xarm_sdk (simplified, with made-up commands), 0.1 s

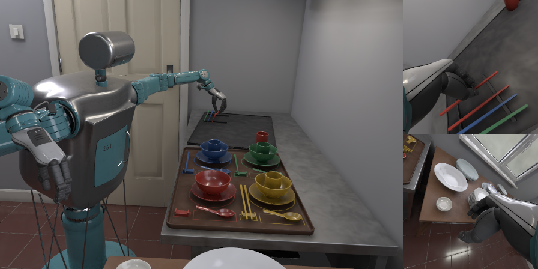R 331 -466 202, 0 0 -100, 94 -34 0, 48, tips 15 15 124, 21 78 126, 4 78 125. L 368 771 68, 0 0 -100, -99 -15 0, 1, tips 15 -38 124, 21 -53 126, 4 -55 125. Base. Camera 806 -939 553, -28 90 -34, 95 31 3
right.set_servo_cartesian([331.1, -466.0, 202.4, 179.9, 0.2, 70.3])
right.set_gripper_position(422)
right.move_thumb(15.0, 15.4, 124.4)
right.move_index(20.7, 77.7, 125.8)
right.move_middle(4.0, 78.4, 125.3)
left.set_servo_cartesian([368.0, 770.8, 68.4, -179.7, 0.0, -81.4])
left.set_gripper_position(8)
left.move_thumb(14.6, -38.1, 124.4)
left.move_index(21.2, -52.8, 125.7)
left.move_middle(3.8, -55.3, 125.4)
base.move(0.0, 0.0, 0.0)

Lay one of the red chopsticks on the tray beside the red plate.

right.set_servo_cartesian([331.0, -466.1, 202.3, 179.9, 0.2, 70.3])
right.set_gripper_position(425)
right.move_thumb(15.1, 15.1, 124.4)
right.move_middle(4.0, 78.7, 125.3)
left.set_servo_cartesian([376.7, 745.8, 102.4, -179.7, 0.1, -80.9])
left.set_gripper_position(0)
left.move_thumb(16.2, -49.8, 120.7)
left.move_index(20.4, -44.5, 122.6)
left.move_middle(4.0, -51.9, 124.0)
base.move(-0.1, 0.1, 0.0)
